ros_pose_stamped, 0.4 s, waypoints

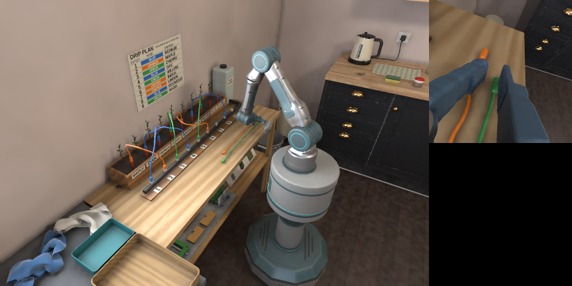R 288 -395 40, -27 -82 -50, -95 30 3, 21. Base. Camera 170 1177 1001, 21 -78 -60, -97 -25 -1
pose: {position: {x: 0.2876, y: -0.3949, z: 0.0396}, orientation: {x: 0.519, y: -0.693, z: 0.288, w: 0.410}}
gripper: {position: 0.0210}
base: {forward: 0.0000, left: 0.0000, turn_left: 0.000}

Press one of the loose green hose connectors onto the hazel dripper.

pose: {position: {x: 0.2837, y: -0.3924, z: 0.0411}, orientation: {x: 0.529, y: -0.666, z: 0.270, w: 0.451}}
gripper: {position: 0.0238}
base: {forward: -0.0002, left: -0.0003, turn_left: 0.000}
